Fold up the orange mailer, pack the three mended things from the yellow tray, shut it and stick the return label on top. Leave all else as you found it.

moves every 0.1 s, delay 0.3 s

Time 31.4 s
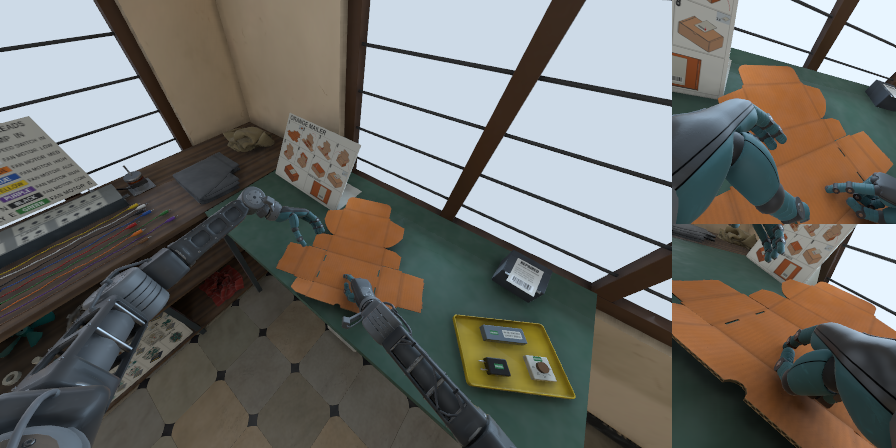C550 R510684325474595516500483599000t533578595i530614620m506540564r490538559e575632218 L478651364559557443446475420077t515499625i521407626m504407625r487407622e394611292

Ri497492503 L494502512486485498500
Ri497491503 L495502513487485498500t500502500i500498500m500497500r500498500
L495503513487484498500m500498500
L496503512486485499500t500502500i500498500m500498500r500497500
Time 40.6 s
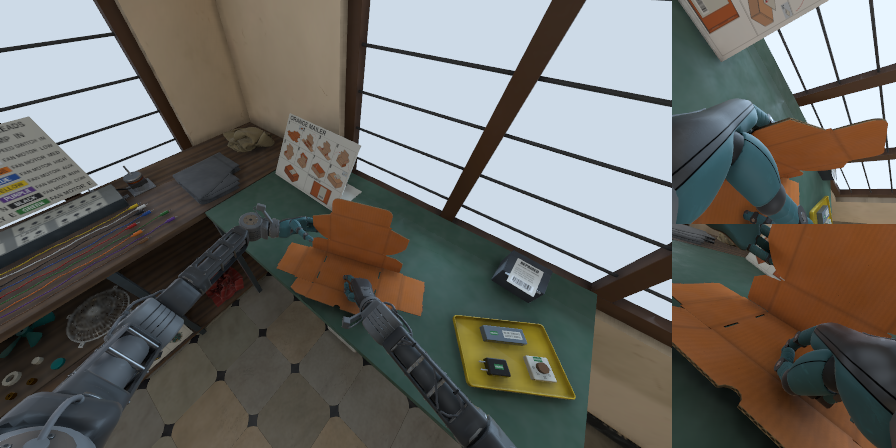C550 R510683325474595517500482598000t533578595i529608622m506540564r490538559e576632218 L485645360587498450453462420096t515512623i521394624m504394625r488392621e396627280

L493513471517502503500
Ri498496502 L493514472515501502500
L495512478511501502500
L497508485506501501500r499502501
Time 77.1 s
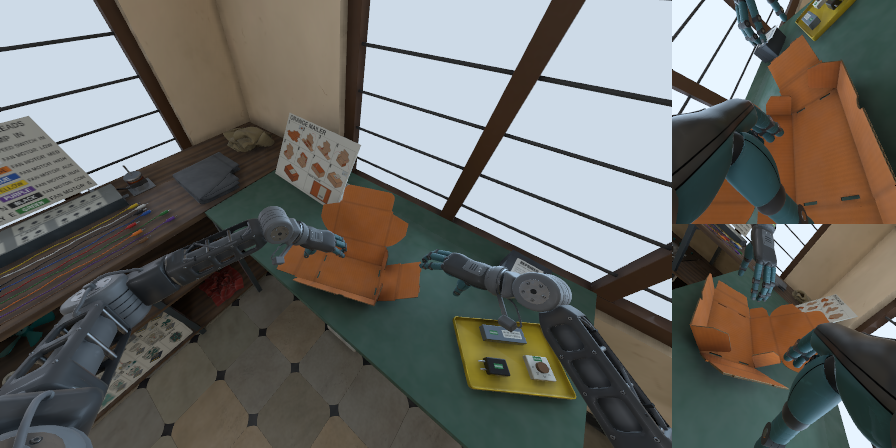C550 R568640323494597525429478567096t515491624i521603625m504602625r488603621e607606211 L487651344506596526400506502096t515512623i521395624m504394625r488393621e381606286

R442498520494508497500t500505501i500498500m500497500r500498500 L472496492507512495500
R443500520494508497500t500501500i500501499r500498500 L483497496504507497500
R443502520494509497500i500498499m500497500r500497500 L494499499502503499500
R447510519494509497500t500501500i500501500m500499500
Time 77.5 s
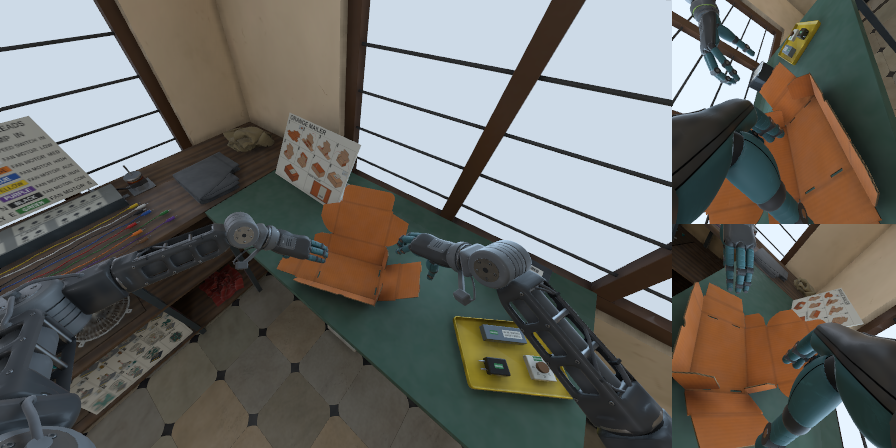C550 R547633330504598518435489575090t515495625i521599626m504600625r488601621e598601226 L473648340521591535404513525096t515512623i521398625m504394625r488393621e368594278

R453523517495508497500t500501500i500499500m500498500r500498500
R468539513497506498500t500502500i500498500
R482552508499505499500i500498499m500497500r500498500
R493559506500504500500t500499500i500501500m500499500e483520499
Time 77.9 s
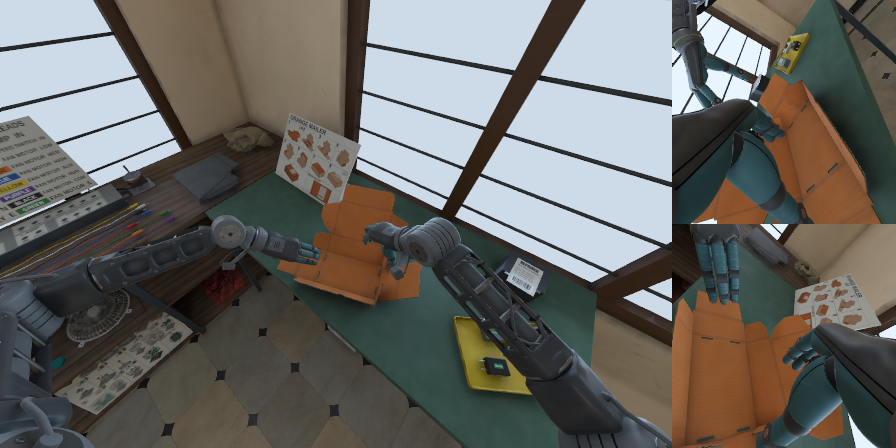C550 R525636337510599509444498583087t515497625i521599626m504598625r488598621e582600240 L470648340524590537405514529096t515512623i521398625m504394625r488393621e367593277

R494560505500503501500t500505500i500498500m500497500r500498500e483520498
R494552506500503501500t500500499i500498500m500499500e483517499
R495542504t500505500i500495500m500498500
R497523503501502500500t500498500i500499500m499500500
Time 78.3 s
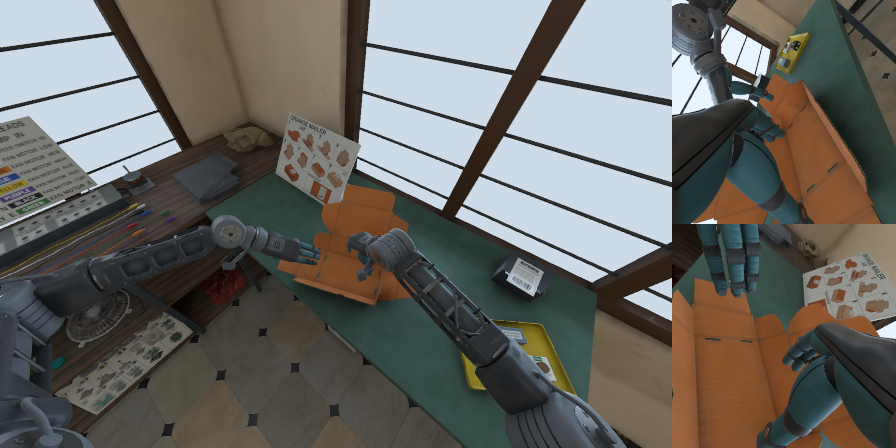C550 R518657341512599506450501586084t515498625i521598626m504596625r488596621e573607242 L470648339524590537405514529096t515512623i521398625m504394625r488393621e367593277

R500510501t500499500
hold
hold
hold
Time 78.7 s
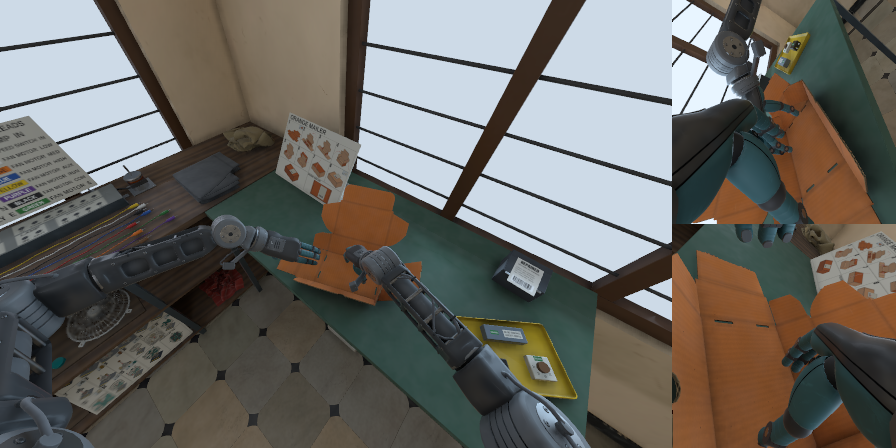C550 R516671342511599506452500588078t515500625i521594626m504594625r488595621e569611241 L470648339524590537405514529096t515512623i521398625m504394625r488393621e367593277

hold
hold
R500499501
hold
R500499501
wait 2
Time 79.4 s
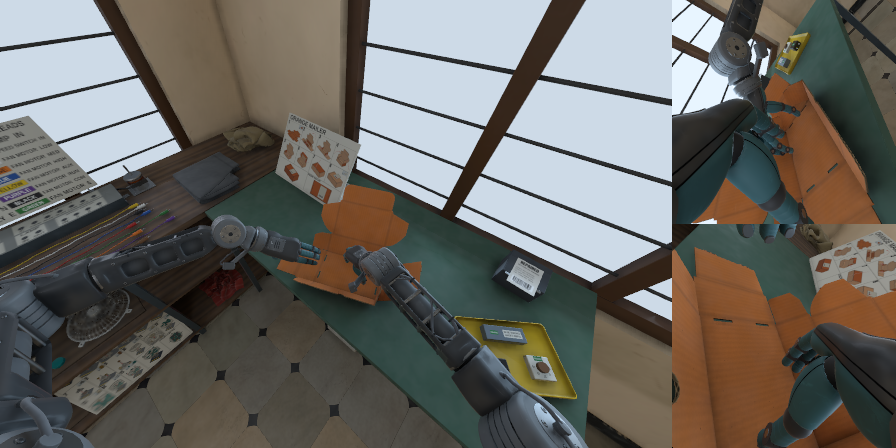C550 R516670342511599506452500588080t515499625i521594626m503594625r488595621e568611241 L470648340524590537405514529096t515512623i521398625m504394625r488393621e367593277

Lt503498501i500494498m500499500
Lt528482502i501486494m500492499r500498499
Lt554451492i504470483m500482496r499488496
Lt556423472i505467477m500468488r497478490
Lt523411455i505470476m500463480r496470481
Lt490429459i503485485r496478485
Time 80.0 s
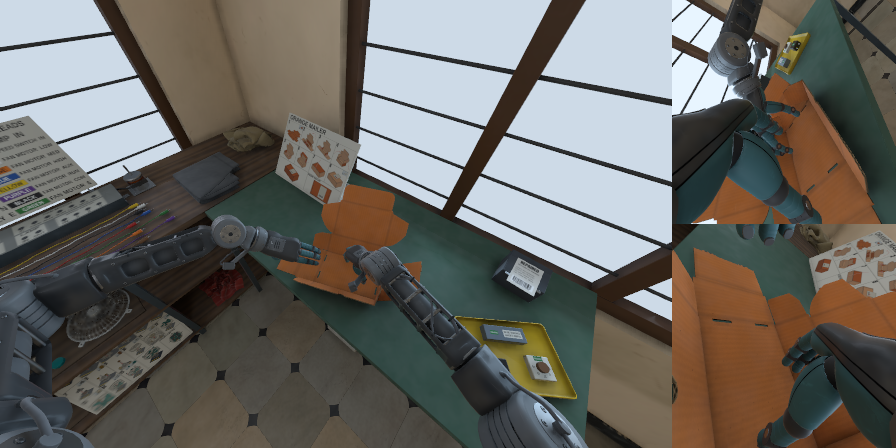C550 R516670343511599506452500588080t515499625i521594626m503594625r488595621e568611242 L470648339524590537405514529095t544495625i522385620m504385624r487390620e367593277

Lt479460476m501488489r498489491
Lt488487492i501498498m501499498r499493493
Lt493500504i501506505m500520514r500503502
Lt492509512i502515512m500576518r502545520
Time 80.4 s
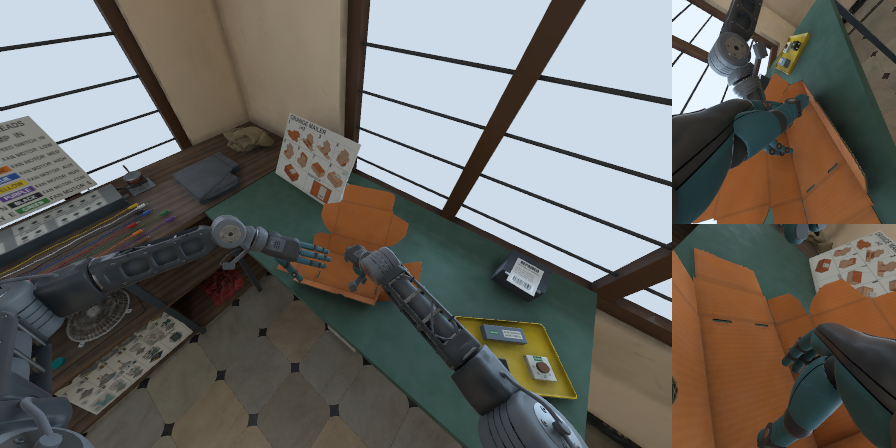C550 R516670343511599506452500588080t515499625i521594626m503594625r488595621e568611242 L470648339524590537405514529033t565402577i526360601m504349605r483360603e367593277

Lt484515516i502525518m501605481r506594503
Lt477517513m501584446r507595456
Lt481512508r505556439
Lt488508503i500509504
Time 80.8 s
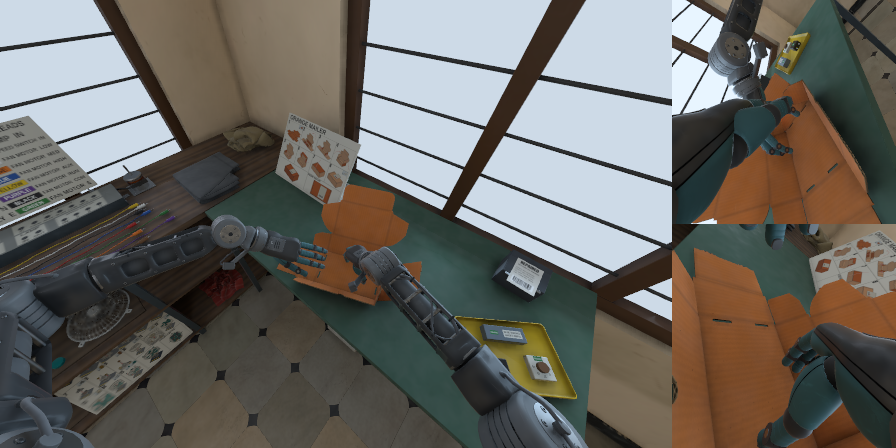C550 R516670343511599506452500588080t515499625i521594626m503594625r488595621e568611242 L470648339524590537405514529000t552408588i529374613m504425621r485407621e367593277

Lt497503500m500500493
Lt499503501m500499495r500499496
R500504500 L498503499t500502500
R500513500 L493508496500501499500t500502500
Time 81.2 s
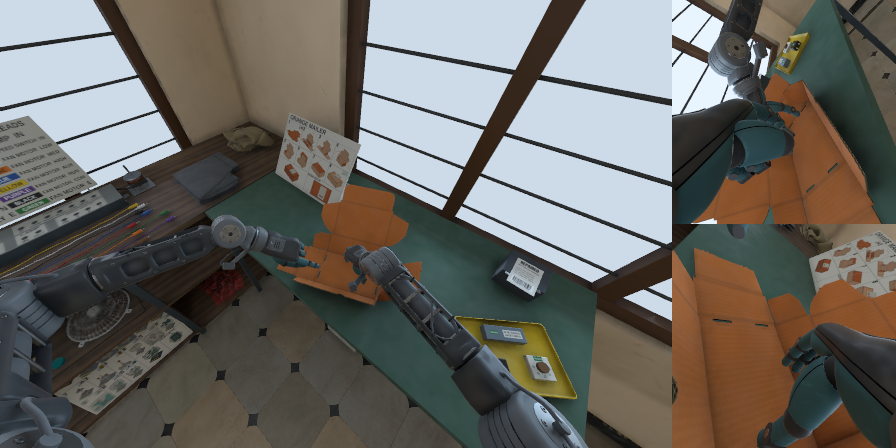C550 R516670343511599506452500588080t515499625i521594626m503594625r488595621e568611242 L470648340524590537405514529000t533420595i529389621m505461568r490463560e367593277

R500521499 L484518492501502498500t500501499
R500525499 L474529486502503496500
R499520500 L467538483503503495500
R500512500 L464543482503504495500
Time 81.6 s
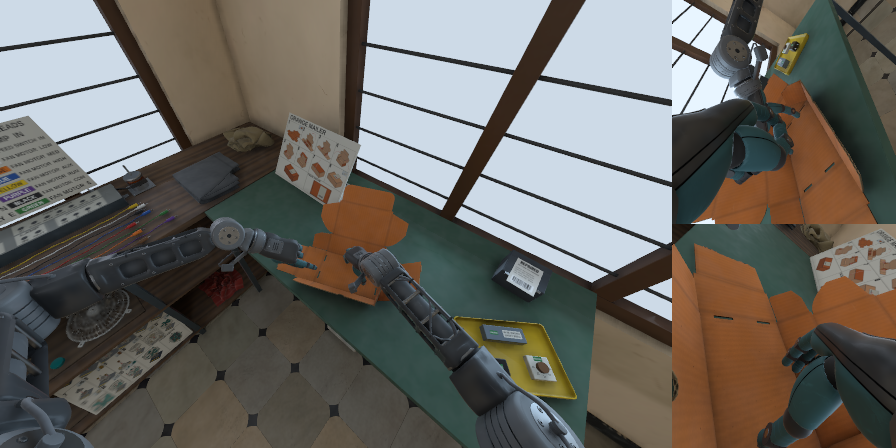C550 R516675342511599506452500588080t515499625i521594626m503594625r488595621e567613241 L467651338526589537406515530000t533422595i529390621m505460564r490462559e365591275

L468543489503504496500e495499492
Rt501504500i501505499 L478541501503503497500
L490532515
Rt501505501i501506499 L500520525
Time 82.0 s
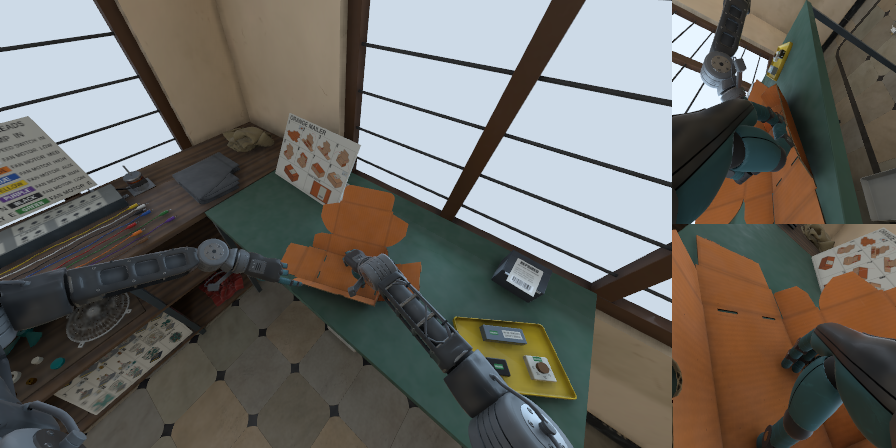C550 R515677343510599507452498588081t515496624i520591626m503594625r488595621e566614241 L454667332534586539409520535000t533422594i529390621m505460564r490462559e361585271

Rt501505501i501506500 L503508525500500500500
Rt501505501i501506500 L502502515
Rt500506501i501507500 L500501503
Rt500507501i501508499
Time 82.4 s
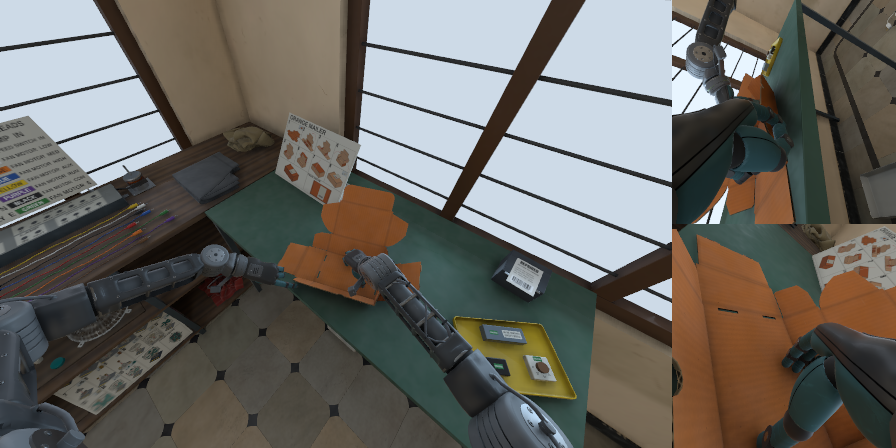C550 R515677343510599507452499588081t515497624i521591625m503594625r488595621e565614241 L453676340536584540410521537000t533422594i529390621m505460564r490462559e365600270

hold
Rt501508501
Ri500501500m501500500
Rt501509501 L499500499
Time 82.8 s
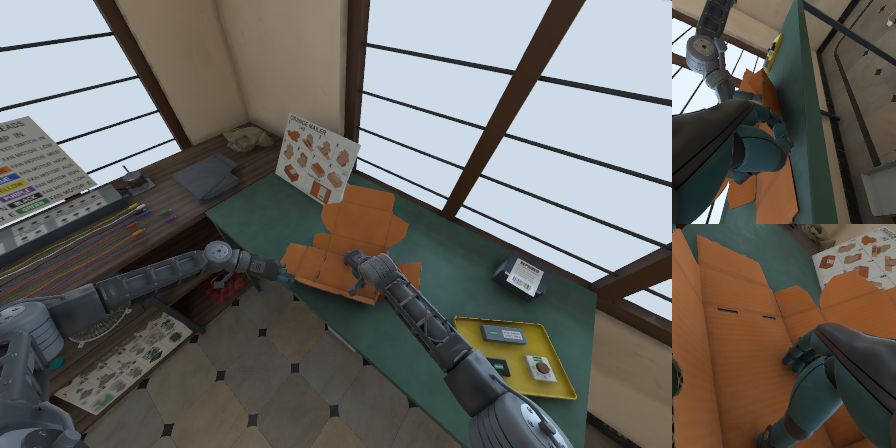C550 R515678343511599506452500588084t514497624i521598625m503594625r488595621e565613241 L453677341536585540409521537000t533422594i529390621m505460564r490462559e365601270

Ri500499500
L499500498
Rt501510501i500498500
Ri500497500
Rt502511502i500496501
L500500501
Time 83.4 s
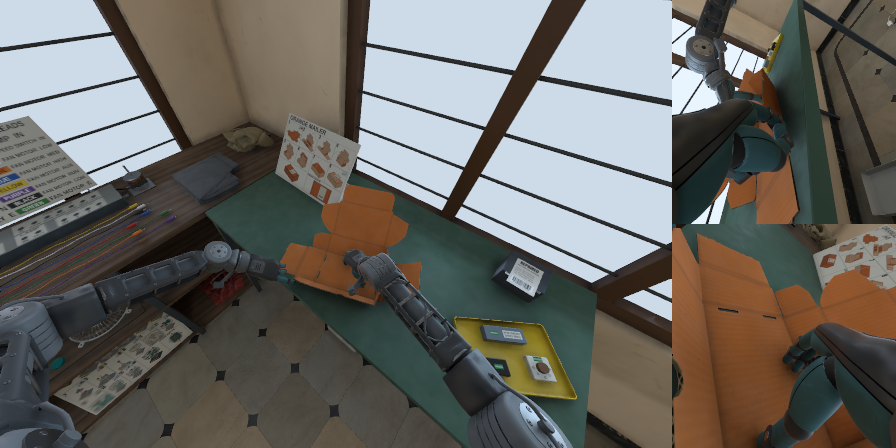C550 R515678343511599506452500588084t514497624i521598624m504594625r488595621e565613241 L453677341536585540409521537000t533422594i529390621m505460564r490462559e365600270

Rt502512502i500495501 L505495510
Ri500495501 L512488521
Rt501507501m500499500 L521484524
Rt501509501i500493501m500498500 L528485518i499499500
Rt501514501i500491501m500497500 L533487504e513505513
R502511496m500497500 L535489492e509501510
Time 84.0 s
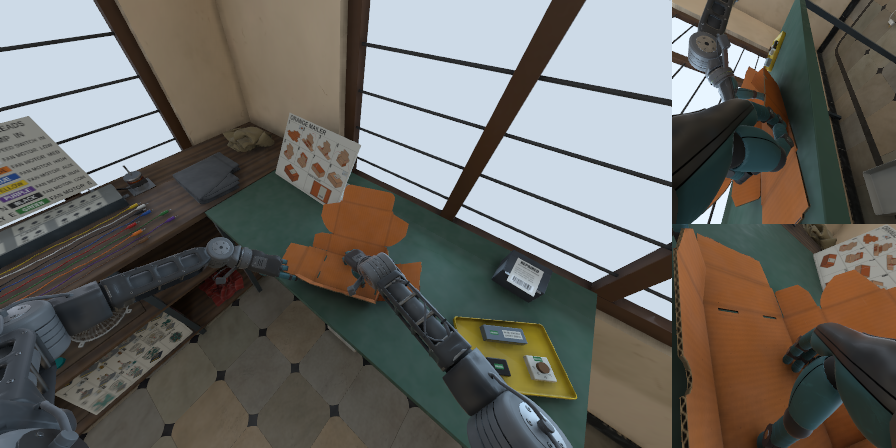C550 R515677343511599506452500588084t514497624i521597625m504594625r488595621e565613241 L456674347536585540410521537000t533422594i530391622m505460564r490462559e369604274

L532496480i499497499e504500505
Rt501511501m499500500 L528503473
Rt501508501i500494501m500501500 L521509468
Rt501506501i500495501m500502500 L515513470i500497498
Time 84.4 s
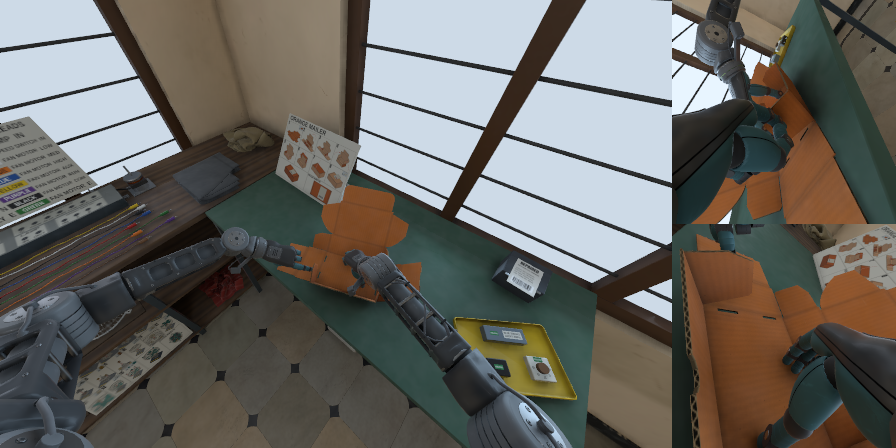C550 R515678343511599506452500588081t514498624i521596625m504591625r488595621e565614241 L469669348535585540409520537000t533422594i529392622m505460564r490462559e373606278

Rt501504500i500496500 L507507491499500500500i501497498
Rt502503500 L501496517
Ri500497500m500501500 L495486532497496501500
Rt502502501 L492483530493492503500i501500500
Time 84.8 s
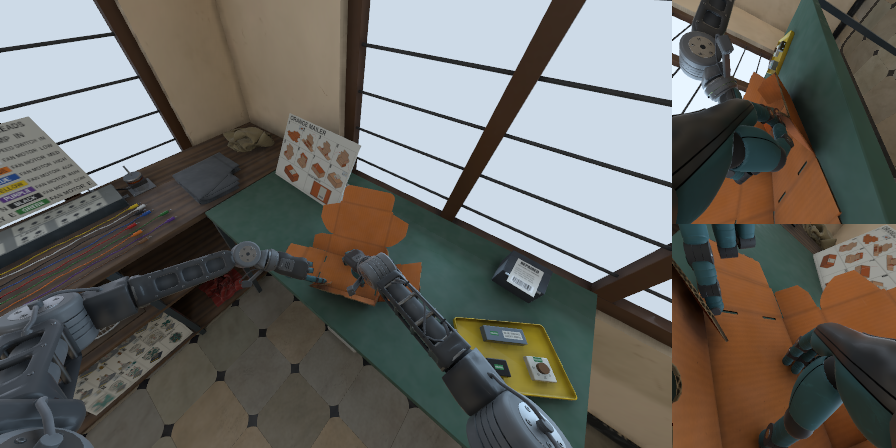C550 R515677343511599506452500588079t513500624i521596625m504592625r488595621e565613241 L477672337535585540409520537000t533422594i528390621m505460564r490462559e373607277

Ri500498501 L490484520490489505500i500502501
Rt502502501m500501500 L489486510488487505500i500502501
L489488503487485506500
L489488502487484506500
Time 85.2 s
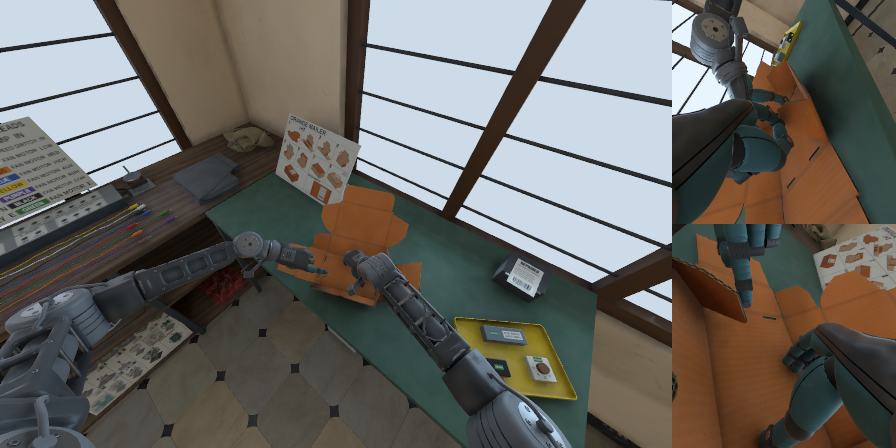C550 R515678343511599506452500588080t513499624i521595625m504593625r488595621e565613241 L475667348530588537407520529000t533422594i529388620m505460564r490462559e376605281

Rt502501500 L489488503487485506500
L489489503486485505500
L491490503486485504500
L492492504486485503500
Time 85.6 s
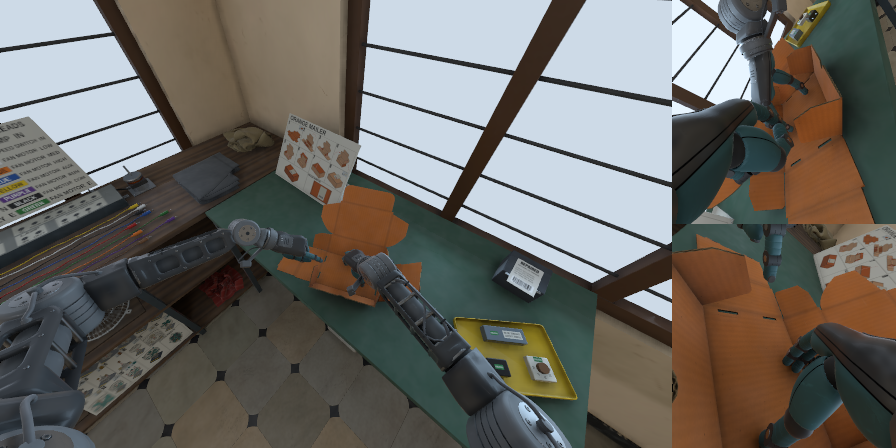C550 R515677343511599506452500588080t513499624i521595625m504594625r488595621e565613241 L470662351517595525401515506000t533422594i529390621m505460564r490462559e374599283

L494496504486485501500
L496499505486484498500
L499502504487485496500e503500503
L500503506487485495500e503500503
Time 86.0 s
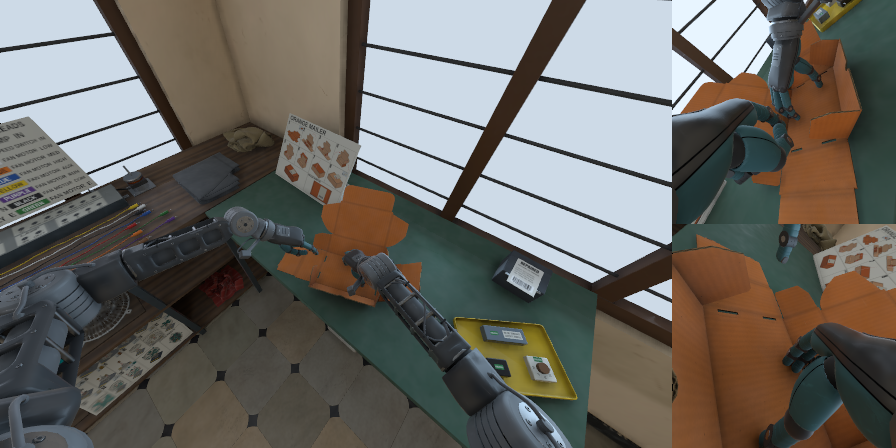C550 R515678343511599506452500588080t513499624i521595625m504594625r488595621e565613241 L466658352508599509402509483000t533422594i529390621m505460564r490462559e375597285

L500504506487485495500
L499504505487485495500
L499504505487485495500
L499504505487485494500
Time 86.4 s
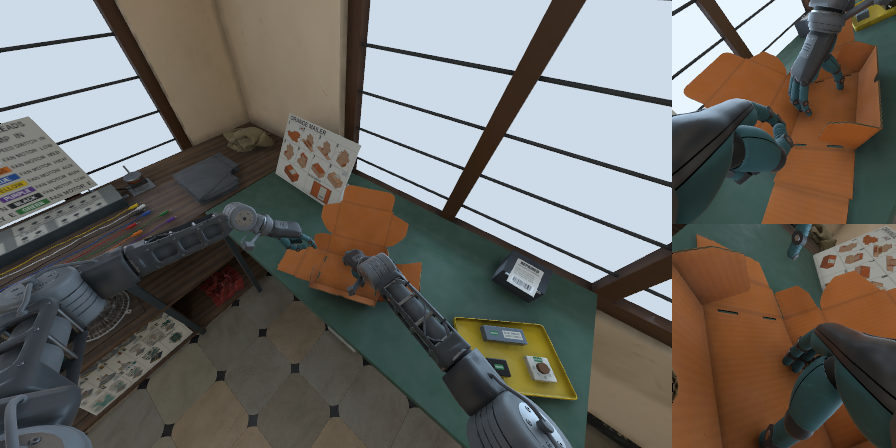C550 R515677343511599506452500588080t513499624i521595625m504594625r488595621e565613241 L466658354513599492409509461000t533422594i529390621m505460564r490462559e376598286

L499504505487485494500
L499504505487485495500
L500505505487485495500
L500505504487485495500
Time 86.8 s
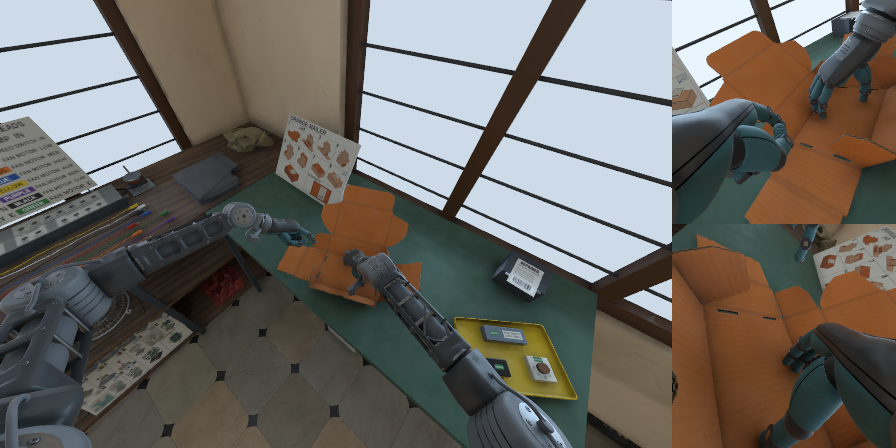C550 R515677343511599506452500588080t513499624i521595625m504594625r488595621e565613241 L466659356524595478420506441000t533422594i529390621m505460564r490462559e377599286

L499505504487485495500
L498504505487485495500
L499504504487485495500
L499505504487485495500
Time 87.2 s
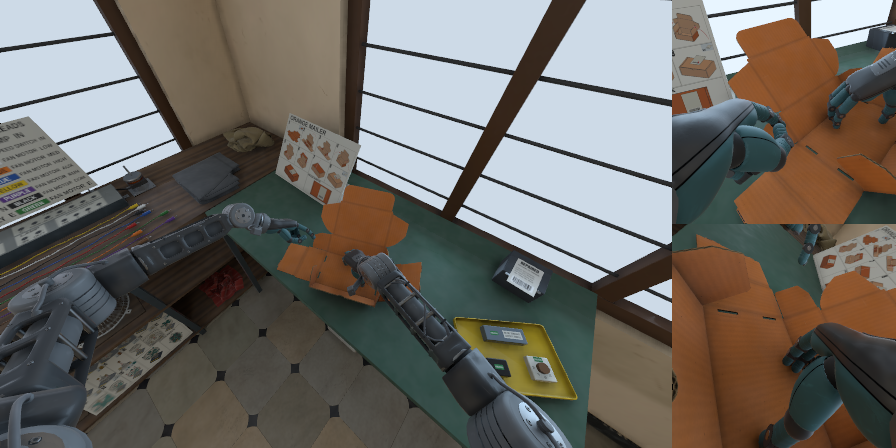C550 R515677343511599506452500588080t513499624i521595625m504594625r488595621e565613241 L466660358536587467434499425000t533422594i529390621m505460564r490462559e378601286

L499506504487485495500
L499505504487485494500
L499504504487484494500
L499504504487485495500
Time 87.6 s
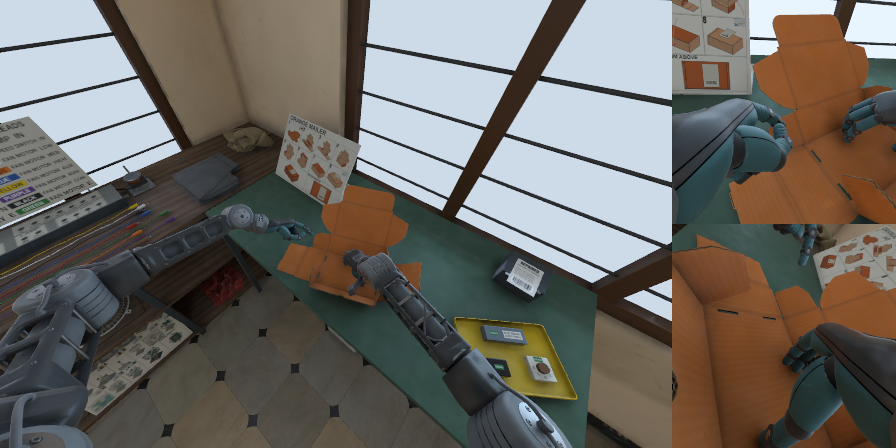C550 R515677343511599506452500588080t513499624i521595625m504594625r488595621e565613241 L466662361549578461451488414000t533422594i529390621m505460564r490462559e379602286

L499505502488487496500
L499504502490489496500
L499503500494493498500
hold
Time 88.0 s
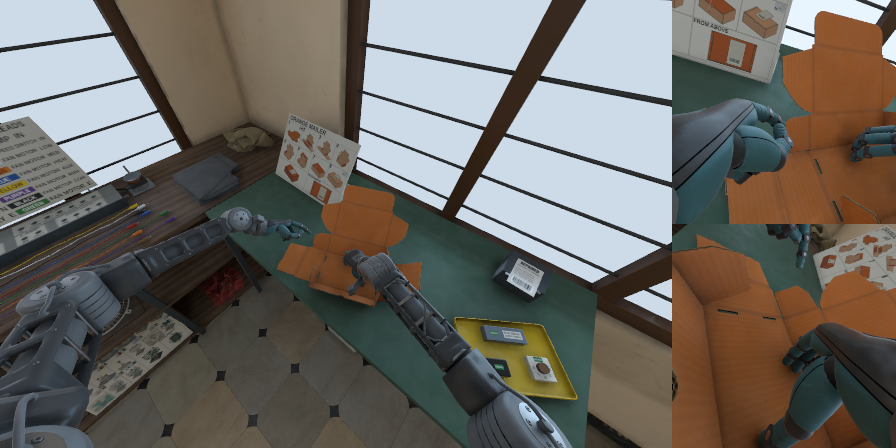C550 R515677343511599506452500588080t513499624i521595625m504594625r488595621e565613241 L466663363563566460469475408000t533422594i529390621m505460564r490462559e379603286

hold
hold
hold
hold
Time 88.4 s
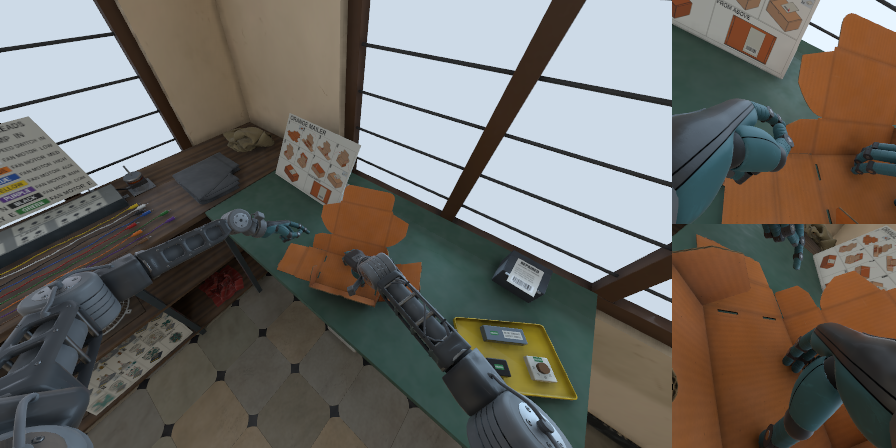C550 R515677343511599506452500588080t513499624i521595625m504594625r488595621e565613241 L466663363568562461476469408000t533422594i529390621m505460564r490462559e379603286

L500502498
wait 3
L503511504
L506521510
L508528513
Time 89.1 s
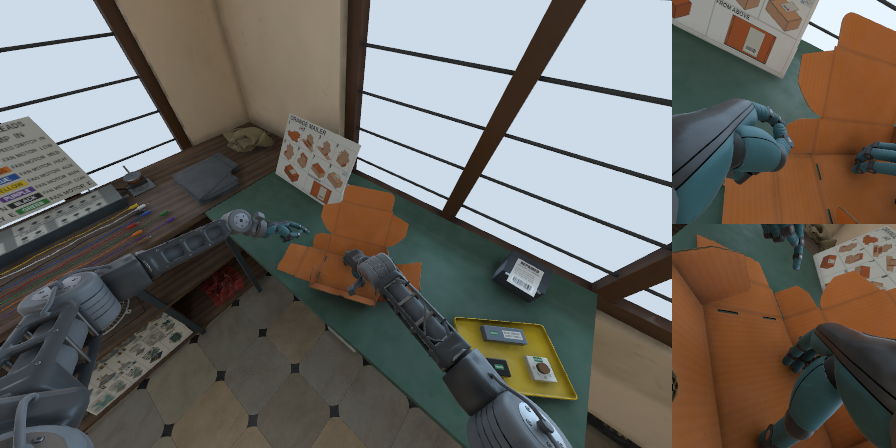C550 R515677343511599506452500588080t513499624i521595625m504594625r488595621e565613241 L466663363568562461476469408000t533422594i529390621m505460564r490462559e379603286

L509525512
L515518502e516508506
L520508490
L511495479
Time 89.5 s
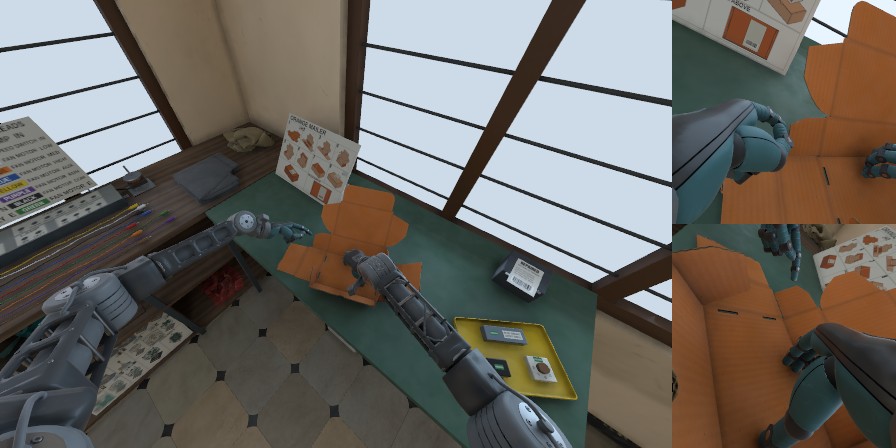C550 R515677343511599506452500588080t513499624i521595625m504594625r488595621e565613241 L468671368568562461475469408000t533422594i529390621m505460564r490462559e388610288

L498486472
L493484468
L498486465501502501500
L509489467503506502500
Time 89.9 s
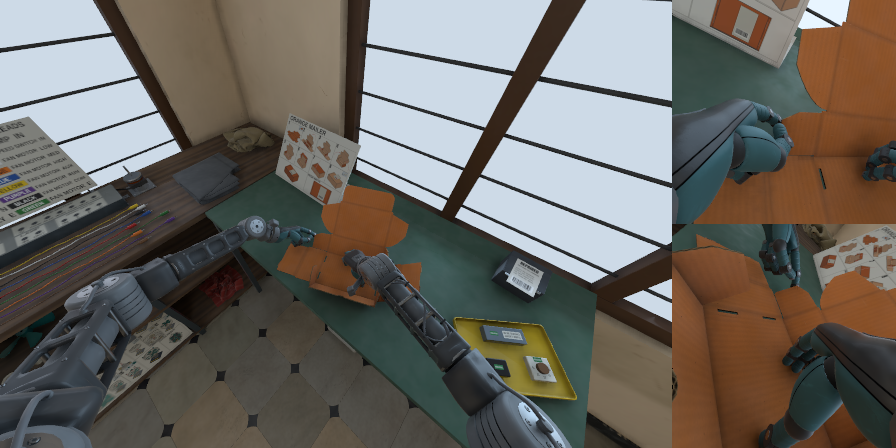C550 R515678343511599506452500588080t514499624i521595625m504594625r488595621e565613241 L474673364568562461476469408000t533422594i529390621m505460564r490462559e384608287

L519490471505509504500
L529493482506510505500i501502501
L535496492506510505500i501502501
L537501502504507503500i501502501
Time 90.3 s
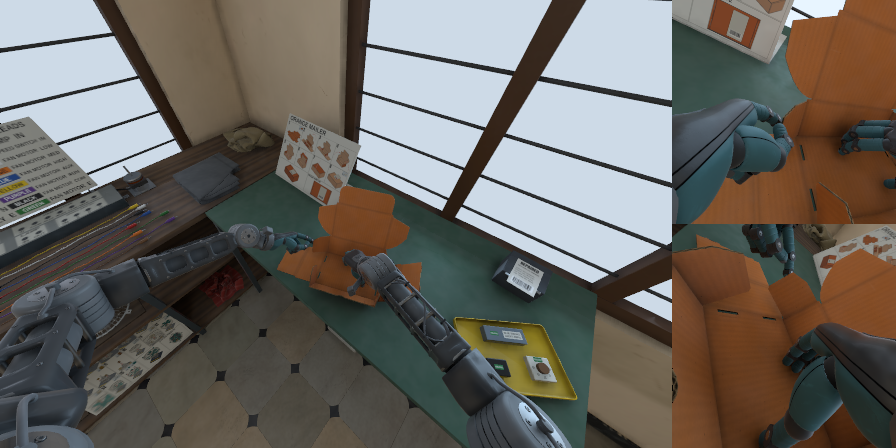C550 R515678343511599506452500588080t513499624i520595625m504594625r488595621e565613241 L474667351565565460472471408000t533422594i528389621m505460564r490462559e377602284

L535507507
L531513511
L525516510
L508508500
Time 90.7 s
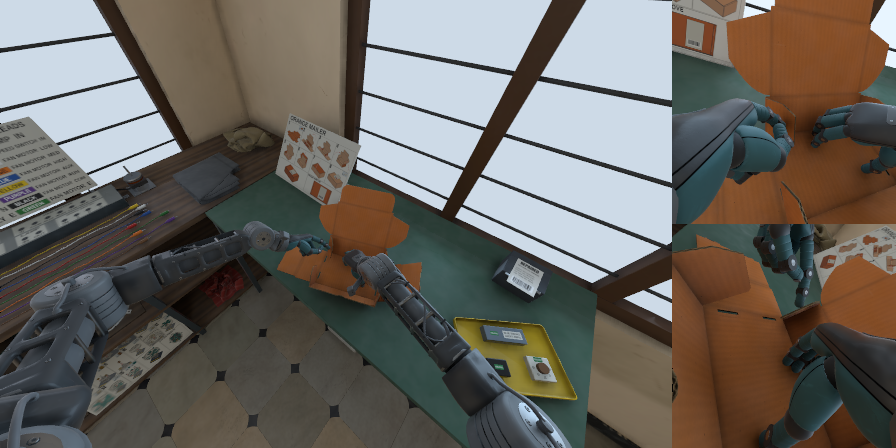C550 R515678343511599506452500588080t513499624i520595625m504594625r488595621e565613241 L488666349557571458464476410000t533422594i529391622m505460564r490462559e386607289

L490497486i500499500e485490496
L472485475
L464478470501500499500i500499499
L458470476501501498500
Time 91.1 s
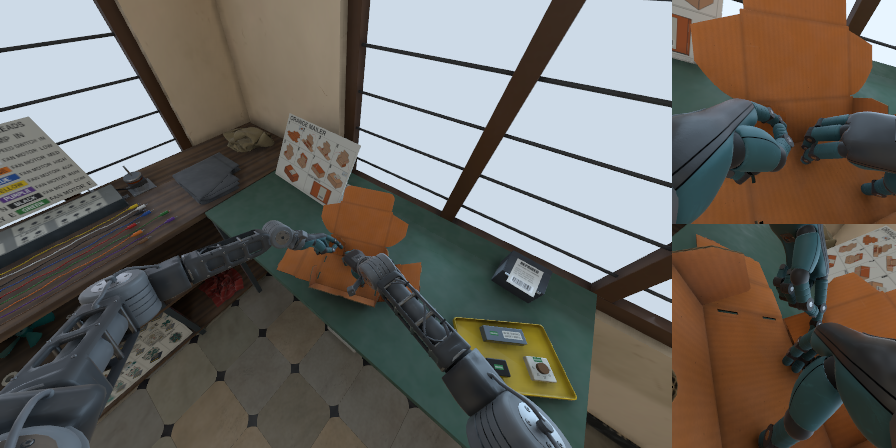C550 R515678343511599506452500588080t514499624i521596625m504594625r488595621e565613241 L495670352556571458463476410000t533422594i529392622m505460564r490462559e390609291

L455467489502501496500
L454468508502500493500i500499500
L456474520502499492500
L464482523502499492500
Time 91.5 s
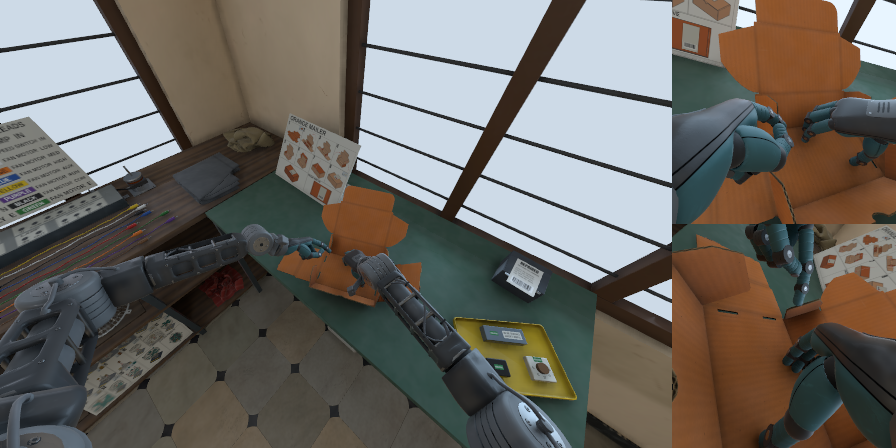C550 R515678343511599506452500588080t513499624i520596625m504594625r488595621e565613241 L480660342558571459463478410000t533422594i529391621m505460564r490462559e373596283

L475489519501499494500
L488496510
L496499503500500499500
hold
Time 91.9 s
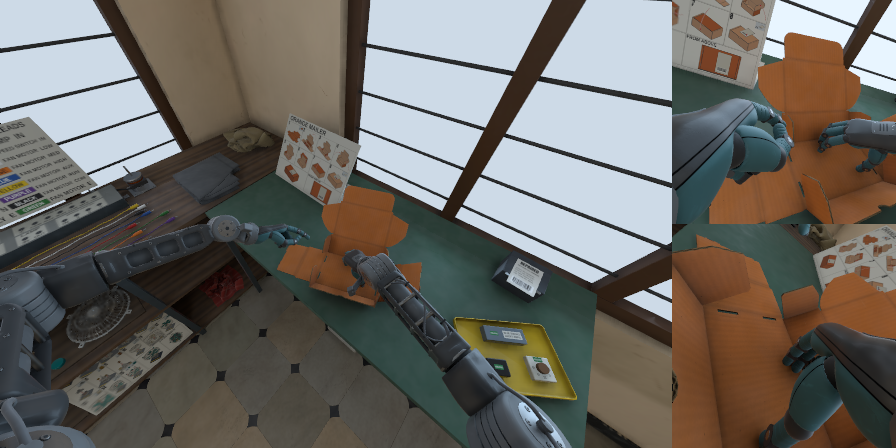C550 R515678343511599506452500588080t513499624i520595625m504594625r488595621e565614241 L464650350565566462462485409000t533422594i529390621m505460564r490462559e367590279

hold
hold
Lt500502503i499499499
Lt500520520i498494496m500497511r500501506
